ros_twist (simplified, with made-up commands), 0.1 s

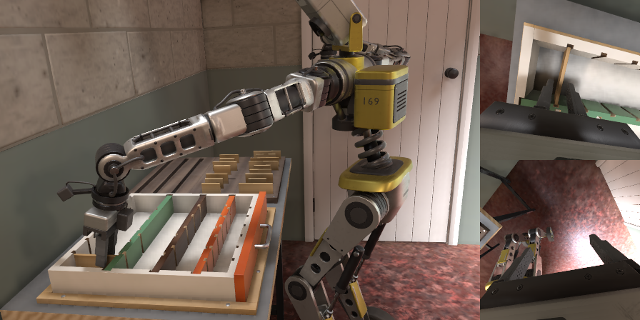R 270 -395 211, 0 0 -100, 0 -100 0, 110. L 246 779 35, 22 10 -97, 43 -90 0, 26. Base. Camera -431 1212 455, 57 -77 -30, -82 -58 -6

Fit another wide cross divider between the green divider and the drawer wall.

right_twist: {linear: {x: 0.000, y: 0.000, z: 0.000}, angular: {x: 0.00, y: 0.00, z: 0.00}}
right_gripper: {position: 0.110}
left_twist: {linear: {x: 0.004, y: -0.034, z: 0.100}, angular: {x: -0.04, y: 0.02, z: 0.00}}
left_gripper: {position: 0.026}
cmd_vel: {linear: {x: 0.000, y: 0.000}, angular: {z: 0.00}}
